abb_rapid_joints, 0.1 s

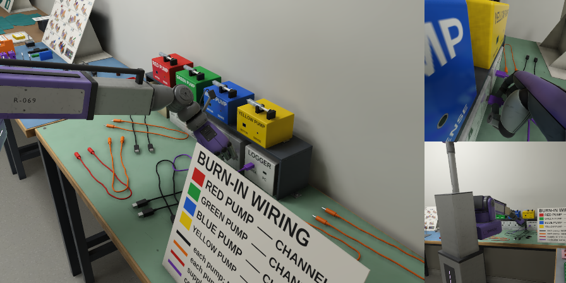R joints -22 73 136 -42 -55 122, 734 167 852, 43 24 -87, 34 -94 -9, 0, tips 16 35 104, 19 60 103, 7 32 70, -8 28 64, -17 31 56. Torso joints 704. Base. Camera 483 -861 1530, 16 84 -51, 98 -20 -1
MoveAbsJ [-21.7,73.5,135.7,-41.8,-55.3,121.9], vmax, fine, tool0;
g_MoveTo 0.0;
Set_thumb [15.6,35.4,104.2];
Set_index [18.7,60.5,103.4];
Set_middle [6.8,32.3,70.1];
Set_ring [-7.8,28.4,63.5];
Set_little [-16.8,30.9,55.6];
Set_torso [703.7];
Set_base [0.0,0.0,0.0];

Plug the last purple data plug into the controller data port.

MoveAbsJ [-21.4,73.8,144.7,-39.8,-55.5,123.2], vmax, fine, tool0;
Set_thumb [22.9,65.1,79.7];
Set_index [25.8,34.4,80.1];
Set_middle [6.7,32.3,70.3];
Set_ring [-8.2,28.7,61.9];
Set_little [-16.8,30.8,56.0];
Set_base [0.1,0.0,0.0];
